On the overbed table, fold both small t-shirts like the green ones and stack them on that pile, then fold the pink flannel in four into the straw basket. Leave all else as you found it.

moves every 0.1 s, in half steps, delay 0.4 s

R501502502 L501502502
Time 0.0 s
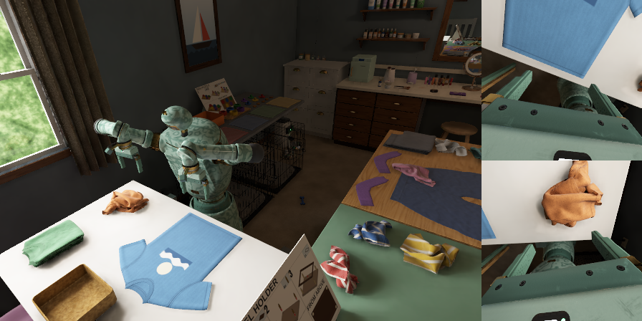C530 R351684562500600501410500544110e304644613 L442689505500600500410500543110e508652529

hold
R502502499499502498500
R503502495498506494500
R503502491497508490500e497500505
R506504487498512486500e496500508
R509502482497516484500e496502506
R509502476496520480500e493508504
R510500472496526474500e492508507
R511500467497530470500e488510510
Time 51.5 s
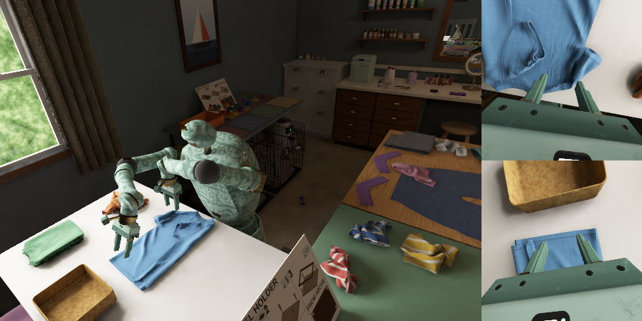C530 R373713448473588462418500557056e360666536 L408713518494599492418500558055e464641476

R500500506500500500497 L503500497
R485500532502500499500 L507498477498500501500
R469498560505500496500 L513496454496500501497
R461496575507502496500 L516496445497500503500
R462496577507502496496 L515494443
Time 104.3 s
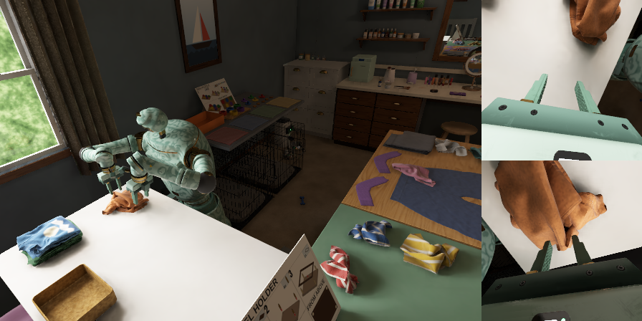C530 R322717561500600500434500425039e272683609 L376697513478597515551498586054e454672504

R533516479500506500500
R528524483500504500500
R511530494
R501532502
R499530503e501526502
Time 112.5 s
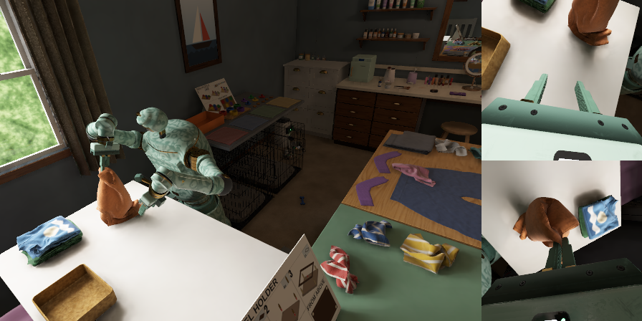C530 R335665528480594472435466432004e304645594 L395685480446581521544506589054e471679509

hold
hold
hold
hold
R488474502493500504500 L490502514
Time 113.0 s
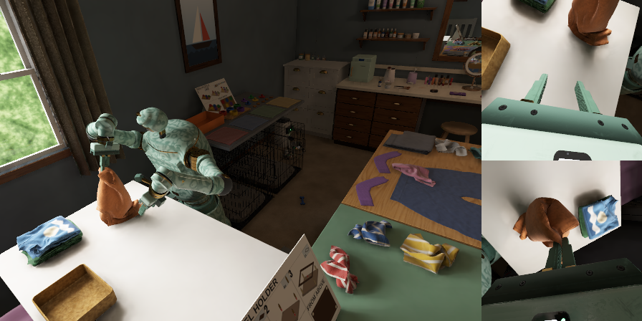C530 R335665528480594472435466432004e304645594 L395685480446581521544506589054e471679509

R477446499488500508500 L479502528497500497500
R471434501484500509500e506462525 L475500533
R471436501485500511500e507466523 L474500531497500497500
R470436499487500511500 L476502529499500496500
R470436499487500511500 L476502531498500494500
R470436499484500509500 L474502531496500495500
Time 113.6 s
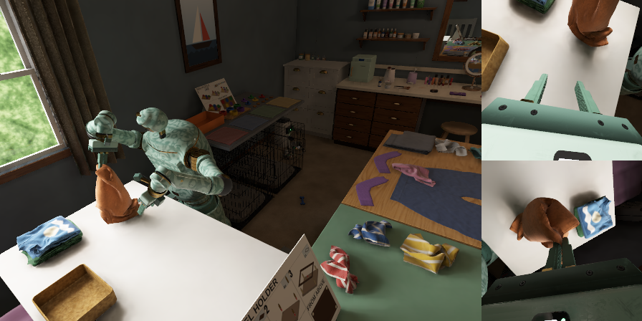C530 R332658528477592467436461434004e304640597 L392685483447582520544507589054e471679509

R471436501484500509500 L474500531
R471436501485500511500 L476500531497500497500
R475440500487500511500 L479502528
R484462501492500507500 L485502519499500498500
hold
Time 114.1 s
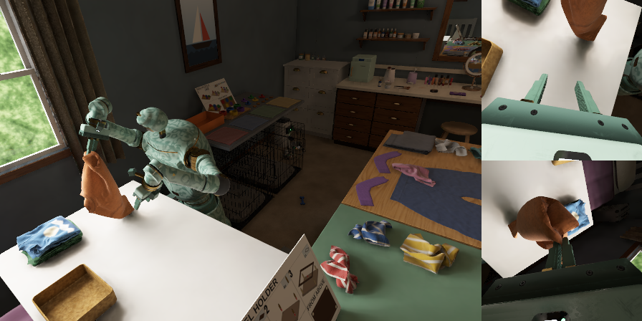C530 R323641528469584456440447440004e306635601 L385685491450585518545507589054e468677508

hold
hold
hold
hold
B500502500
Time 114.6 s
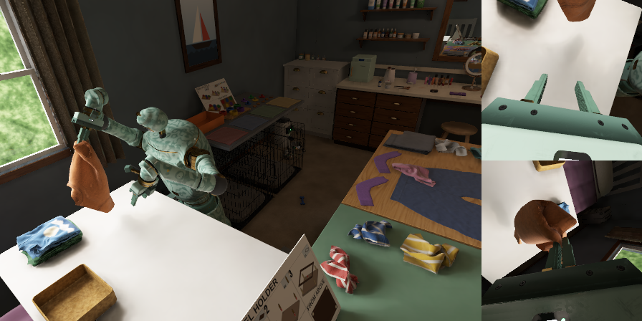C530 R319630527465579450444439444004e307633602 L381685495451586517545508589054e466677507

B500507500
B500515500
B499524500
B499533501
B499540501
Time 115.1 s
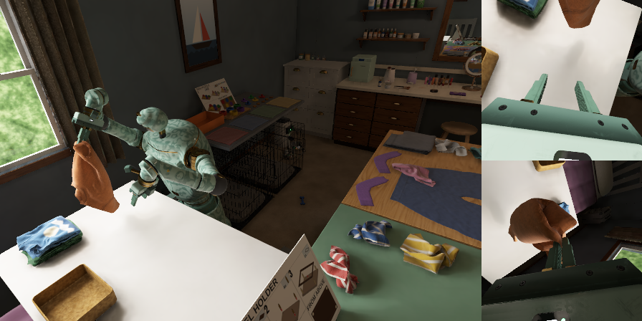C530 R319630527465579450444439444004e308633601 L382685495451586517545508589054e467677506

R504500499 B500546501
B499551501
B499556501
R503500503498500501500 B499559501
B499560501
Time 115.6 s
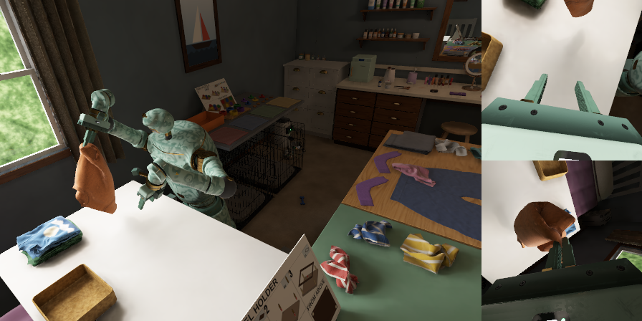C530 R333630518465579450444439444004e323633591 L395685486451586517544508589054e482677496

B499560501
R501502502 B499558501
B499556501
B499552501
B499547501
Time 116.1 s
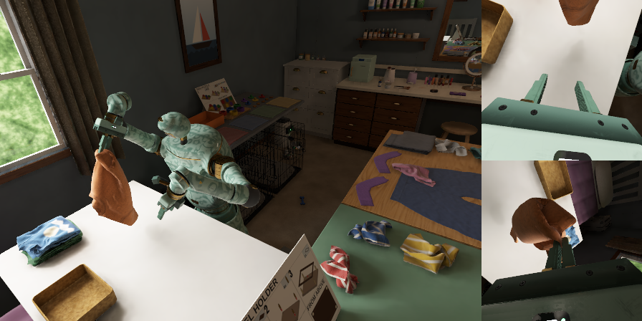C530 R358630500465579449444439444004e349633573 L421686468451586517544508589054e508677479

B499541501
B499534501
B500526501
B500517500
B500508500
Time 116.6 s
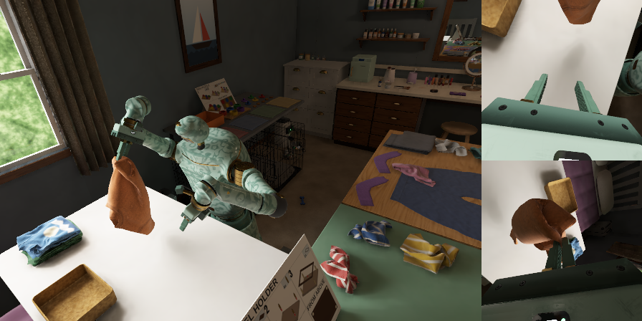C530 R382630484465579449444439444004e371633557 L445686452451586517544508590054e531677464

hold
hold
hold
hold
hold
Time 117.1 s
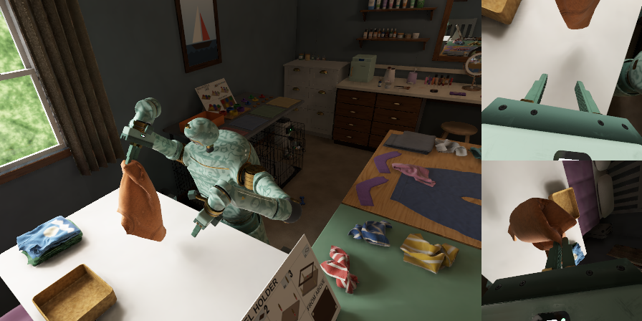C530 R390630478465579449444439443004e377633553 L453686447451586517544507590054e538677460

hold
hold
hold
hold
hold
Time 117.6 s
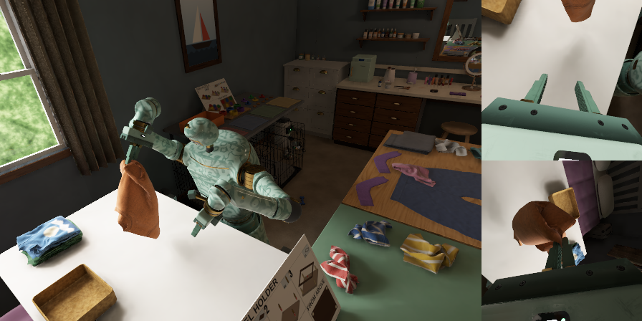C530 R390630478465579449444439443004e377633553 L453685447451586517544508590054e538677460

hold
hold
hold
hold
hold
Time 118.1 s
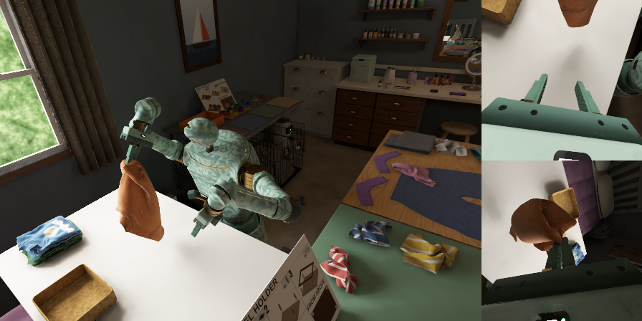C530 R390630478465579449444439443004e377633553 L453685447451586517544508590054e538677460

hold
hold
hold
hold
hold
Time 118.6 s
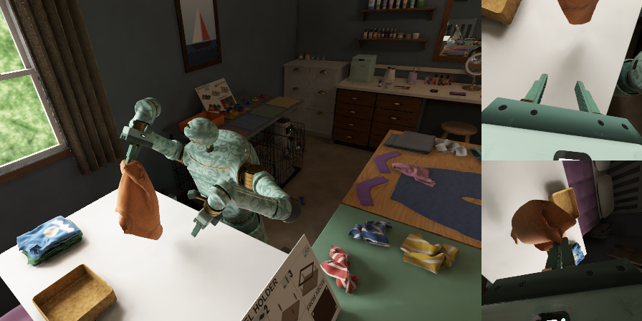C530 R390630478465579449444439443004e377633553 L453685447451586517544508590054e538677460

hold
hold
hold
hold
hold
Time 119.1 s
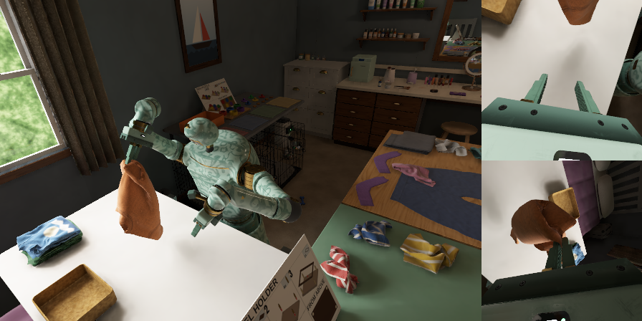C530 R390630478465579449444439443004e377633553 L453685447451586517544508590054e538677460

hold
hold
hold
hold
hold
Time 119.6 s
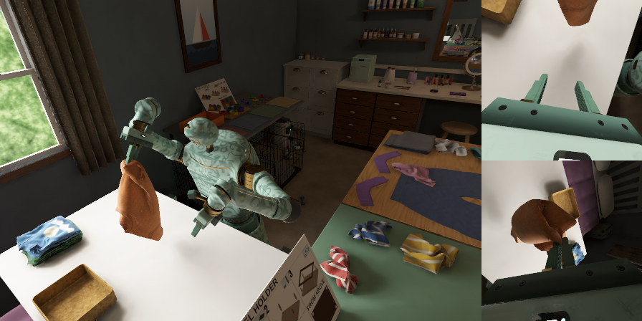C530 R390630478465579449444439443004e377633553 L453685447451586517544508590054e538677460

hold
hold
L464506493502506508510
L430510485506514513519
L414514479507516517500
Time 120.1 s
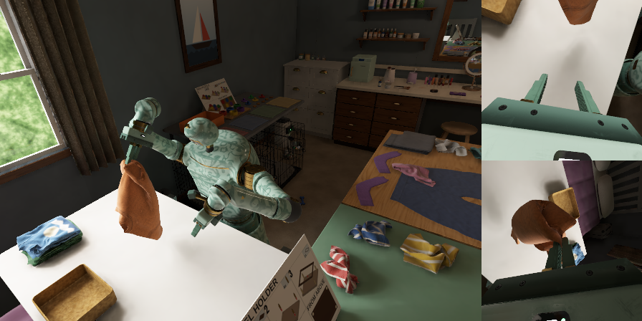C530 R390630478465579449444439443004e377633553 L453685447451586517544508590054e538677460

L414514479505516517509
L414512481506516519500
L412512482508516518509
L412514480507516517500
L414512479505516517509
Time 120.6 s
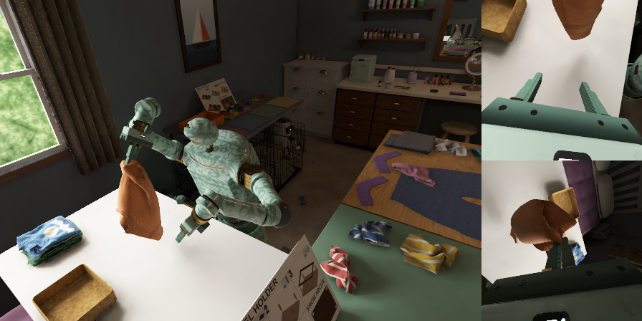C530 R390631478465579449444439443004e377633553 L437688443445579526552508585082e524680455

L414512479506514519500
L419512482505512517500
L448508489504508511500
hold
hold
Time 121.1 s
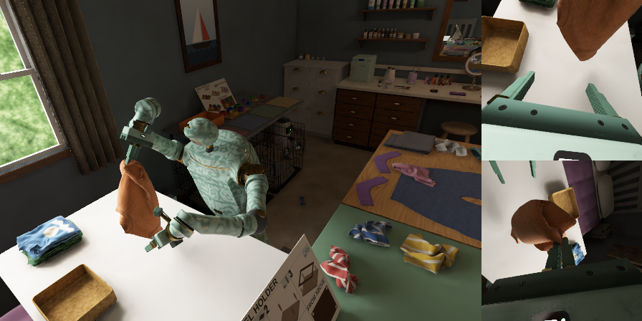C530 R390630478465579449444439443004e377633553 L414691437439568541563511577100e501684454

hold
hold
hold
L501502502
hold
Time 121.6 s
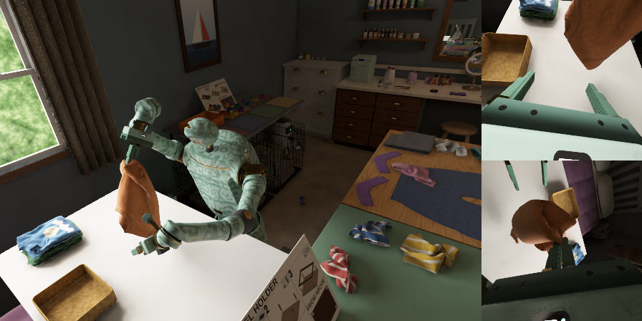C530 R390630478465579449444439443004e377633553 L408692436437564544565513575100e493684455

hold
hold
hold
hold
hold
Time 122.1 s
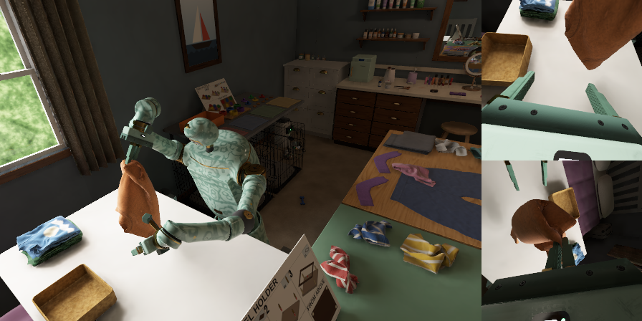C530 R390630478465579449444439443004e377633553 L407692436437564544565513575100e493685455

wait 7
R471502522503500503500 L522498497498498492495
R440502542504500505500 L542494493495494485500
R424502552506500504500 L551492494495492483495
R426504551506498506500 L551494494495492483500
R429504548509498508500 L552496492496494482495
R427504548508500506500 L552494492496494482500
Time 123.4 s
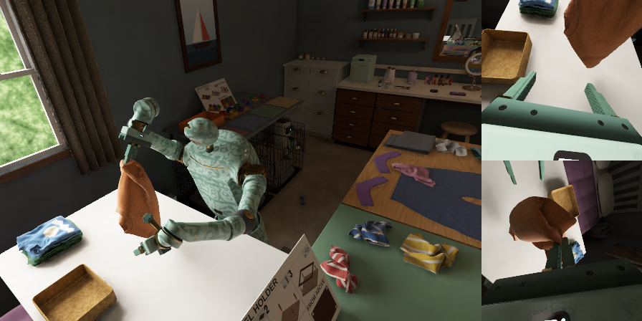C530 R382631484464579450446439442004e372633556 L413691435440569541564510576090e496683454

R428502550506500506500 L552494492495494483495
R428502550506500506500e466500551 L552494492495494483500
R428502550506500506500e470500550 L552496492496492482495
R435506546506500506500e474502544 L550496492496492482500
R468528525506500500500e483504531 L544498494495496485495
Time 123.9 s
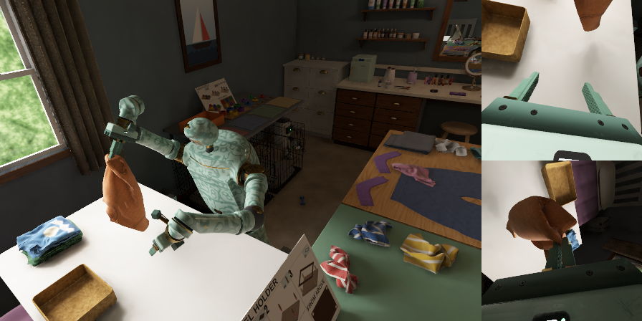C530 R364631495460580455450440438004e359635568 L425689433448578535560505580080e505678454

R504548501504500494500 L539500496496498489500
R524558488503502491500 L536502495495498491495
R527560487505502488500 L535502497495498491500
R526560490505500488500 L535500497495498491495
R528558489505500488500 L535500497497498490500
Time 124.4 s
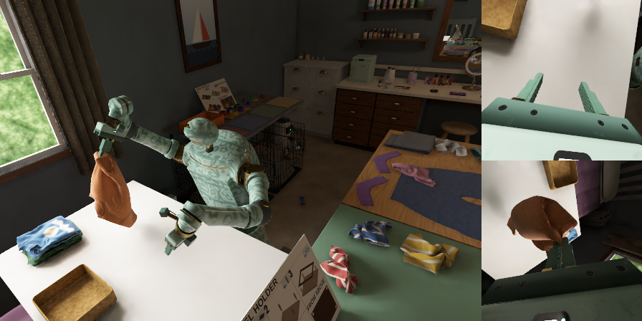C530 R353637503459582459451442435004e353636578 L437688430458586529556500583070e511674454

R534560483505500488500 L532502496498496492495
R543562476503500489500 L526504496498498494500
R548562474503500489500 L526504496498498494500
R548562474503500489500 L526504496498498494500
R546562475503500489500 L526504496496498495500
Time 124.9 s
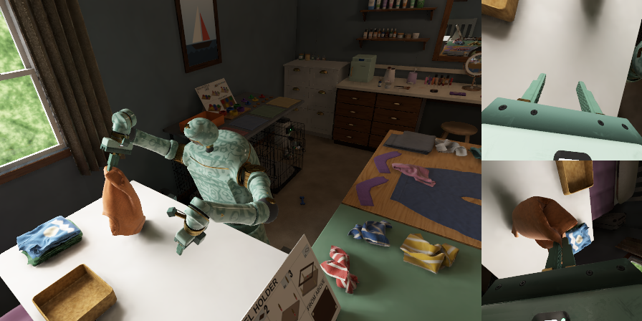C530 R362654498468587463444451433004e350641575 L447688429465590524554498584055e517672455

R546562473505498488500 L524504496496498495500
R546562473505498488500 L523504495498496494500
R548562472503500489500e504534461 L525504494498496494500
R546562473503500489500e506534460 L526504496498498494500
R546560475503500489500 L524504496498498494500
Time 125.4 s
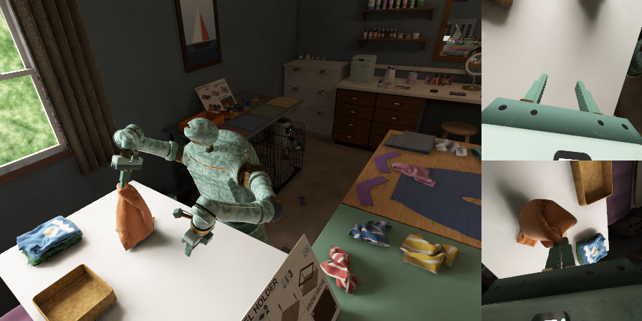C530 R373669492477591466440459432004e350647567 L453689428468592522552498585055e521671456

R548556474503500489500 L518504498
R548554474505498488500e514536460 L515504500497500499500
R548554472505498488500e518540457 L513504500497500499500
R548552472503498489500 L510504499
R550552473503498491500 L511504501499500498500
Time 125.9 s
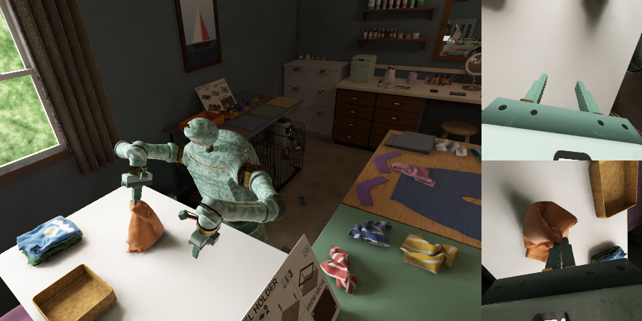C530 R385685484486594468436467431004e352655557 L459689426472594520550497586055e524671456

R550552473503498491500 L511504501
R550552473505500490500 L511504501499500498500
R548552474505500490500 L510504499
R548552474503498491500 L510502499497500499500
R548552474503498489500 L511502501
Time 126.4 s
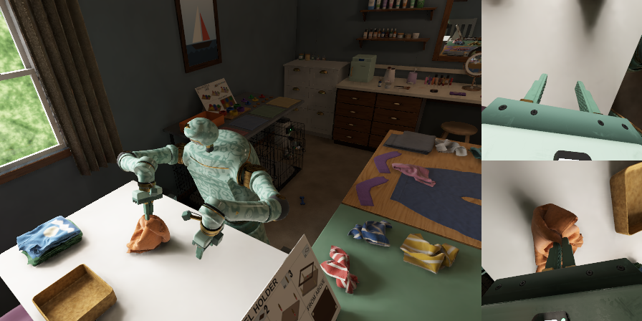C530 R398699476496596472434476429004e358665546 L462690426473595519550497586055e526671457

R548546474503498489500 L509502501
R548542472503498491500 L507502502
R548540472501498491500 L507502502
R546540475501498489500 L508502504
R546538475501500489500
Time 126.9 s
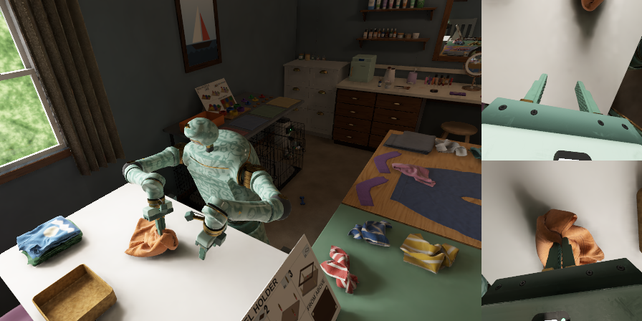C530 R411712468505597476433486427004e365674537 L464691425474595517550498587055e528671457

R545536475501500491500 L505502503
R529524485
R511510496499498498500
R501502502
R499500503501500497500
